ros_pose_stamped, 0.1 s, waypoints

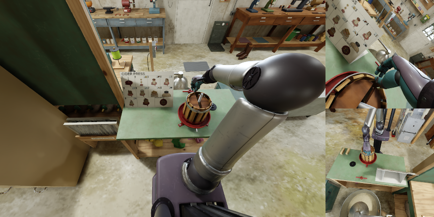R 552 -84 250, 1 -3 -100, 95 30 0, 1, tips 15 38 124, 24 55 125, 5 53 125, -10 43 56, -22 42 51. Base. Camera 15 151 773, 59 -2 -81, -3 -100 0
pose: {position: {x: 0.5521, y: -0.0842, z: 0.2497}, orientation: {x: 0.593, y: 0.805, z: -0.011, w: 0.012}}
gripper: {position: 0.0013}
thumb: {thumb_x: 0.0150, thumb_y: 0.0378, thumb_z: 0.1241}
index: {index_x: 0.0239, index_y: 0.0549, index_z: 0.1251}
middle: {middle_x: 0.0049, middle_y: 0.0532, middle_z: 0.1254}
ring: {ring_x: -0.0103, ring_y: 0.0429, ring_z: 0.0562}
little: {little_x: -0.0219, little_y: 0.0417, little_z: 0.0508}
base: {forward: 0.0000, left: 0.0000, turn_left: 0.000}

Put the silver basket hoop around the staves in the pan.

pose: {position: {x: 0.5525, y: -0.0843, z: 0.2489}, orientation: {x: 0.593, y: 0.805, z: -0.011, w: 0.013}}
gripper: {position: 0.0146}
thumb: {thumb_x: 0.0150, thumb_y: 0.0305, thumb_z: 0.1242}
index: {index_x: 0.0239, index_y: 0.0594, index_z: 0.1251}
middle: {middle_x: 0.0059, middle_y: 0.0613, middle_z: 0.1254}
ring: {ring_x: -0.0103, ring_y: 0.0412, ring_z: 0.0615}
little: {little_x: -0.0214, little_y: 0.0399, little_z: 0.0556}
base: {forward: 0.0000, left: 0.0001, turn_left: 0.000}
